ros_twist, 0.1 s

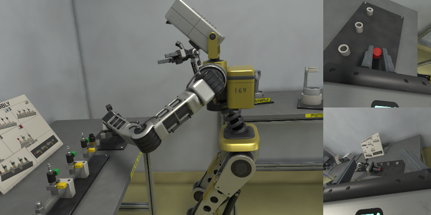R 352 -305 348, 77 63 -7, 58 -74 -34, 110. L 523 45 34, 27 -79 -55, -95 -32 0, 20. Base. Camera -28 1153 472, 26 -93 -27, -96 -25 -7

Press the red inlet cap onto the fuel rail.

right_twist: {linear: {x: 0.000, y: 0.000, z: 0.000}, angular: {x: 0.00, y: 0.00, z: 0.00}}
right_gripper: {position: 0.110}
left_twist: {linear: {x: 0.027, y: 0.132, z: 0.160}, angular: {x: -0.05, y: -0.03, z: 0.13}}
left_gripper: {position: 0.000}
cmd_vel: {linear: {x: 0.000, y: 0.000}, angular: {z: 0.00}}
